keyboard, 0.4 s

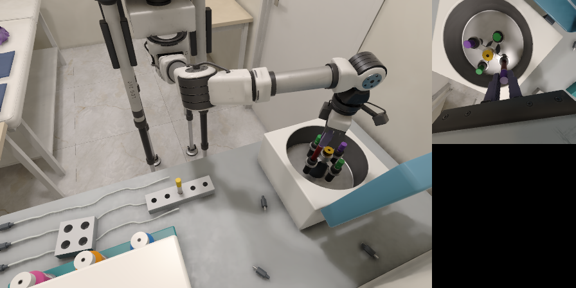R 328 519 453, -1 100 0, -40 0 -92, 17. Base. Camera 775, 2 77 64, 100 -3 0

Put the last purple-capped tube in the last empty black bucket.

> f8 x6
